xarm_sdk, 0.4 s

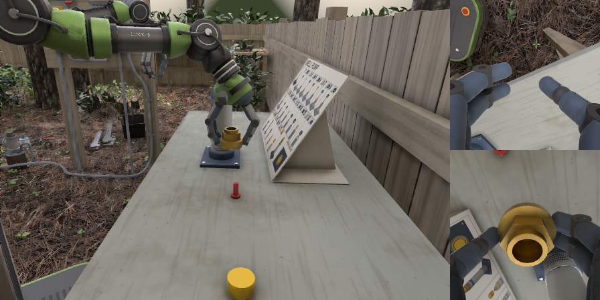R 463 -357 109, 0 -1 -100, -67 74 -1, 51, tips 0 -33 145, 12 35 147, -12 34 146. L 521 221 192, 0 0 -100, 94 34 0, 29, tips 0 24 145, 12 -23 147, -12 -23 146. Base. Camera 34 -935 365, 54 76 -37, 82 -57 1
right.set_servo_cartesian([463.0, -356.8, 109.5, -179.7, -0.1, -138.1])
right.set_gripper_position(342)
right.move_thumb(0.0, -33.2, 145.0)
right.move_index(11.5, 35.1, 146.7)
right.move_middle(-11.5, 34.2, 146.3)
left.set_servo_cartesian([521.2, 220.5, 192.4, -179.9, 0.1, 110.2])
left.set_gripper_position(195)
left.move_thumb(0.0, 23.5, 145.0)
left.move_index(11.5, -22.5, 146.7)
left.move_middle(-11.5, -22.6, 146.4)
base.move(0.0, 0.0, 0.0)

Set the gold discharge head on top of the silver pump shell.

right.set_servo_cartesian([472.5, -335.1, 214.7, -179.7, -0.3, -129.6])
right.set_gripper_position(244)
right.move_thumb(0.0, -16.8, 141.7)
right.move_index(11.5, 21.1, 143.7)
right.move_middle(-11.5, 20.3, 143.4)
left.set_servo_cartesian([521.5, 220.5, 192.3, -179.9, 0.1, 110.2])
left.set_gripper_position(197)
left.move_thumb(0.0, 24.5, 145.0)
left.move_index(11.5, -23.0, 146.8)
left.move_middle(-11.5, -23.2, 146.4)
base.move(-0.1, 0.0, 0.0)
